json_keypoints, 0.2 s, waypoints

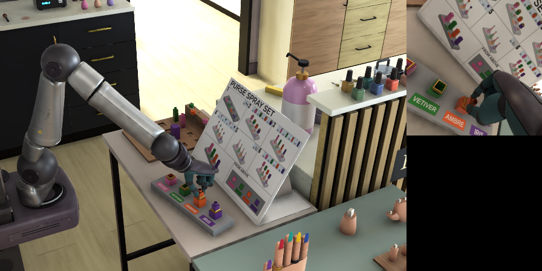R 487 -208 75, 4 -8 -100, 98 21 2, 2, tips 15 36 124, 16 61 125, 7 45 63, -10 42 56, -22 42 52. Base. Camera -83 -1344 1033, 39 76 -51, 89 -45 1
{"arm": {"points": [482.2, -198.1, 194.4, 476.3, -210.3, 74.7, 497.6, -205.8, 75.2], "thumb": [14.9, 36.3, 123.6], "index": [15.8, 60.8, 125.5], "middle": [6.8, 45.2, 62.5], "ring": [-10.4, 42.0, 56.4], "little": [-21.8, 41.6, 51.5]}, "base": [0.0, 0.0, 0.000]}

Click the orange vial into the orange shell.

{"arm": {"points": [482.1, -198.1, 193.6, 477.0, -210.2, 73.9, 496.5, -206.0, 74.3], "thumb": [20.1, 71.0, 105.4], "index": [22.9, 24.3, 105.3], "middle": [6.8, 45.3, 62.5], "ring": [-10.6, 42.2, 56.3], "little": [-21.2, 41.2, 51.7]}, "base": [-0.1, 0.1, 0.000]}
